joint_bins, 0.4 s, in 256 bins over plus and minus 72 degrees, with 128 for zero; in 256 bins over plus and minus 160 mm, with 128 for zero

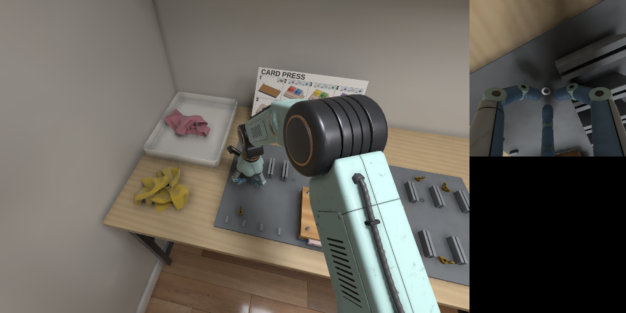R joints -29 50 85 -6 39 88, 487 277 25, 0 -1 -100, 57 -82 1, 23, tips 0 -19 132, 17 10 133, -17 10 133. Torso joints 293. Base. Camera 44 227 738, 60 14 -79, 23 -97 0

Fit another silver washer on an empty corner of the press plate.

128 130 128 129 126 127 42 128 128 128 128 128 128 128 128 128 128 128 128 128
